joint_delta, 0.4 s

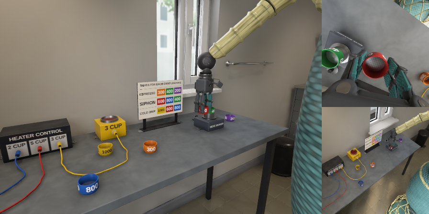R joints 143 37 16 115 -58 -47 33, 659 -326 144, 1 1 -100, -8 100 1, 56. Torso joints 640. Base. Camera 125 423 376, 73 -64 -24, -66 -75 0

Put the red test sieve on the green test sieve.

R520562478421510429392490 B500500500
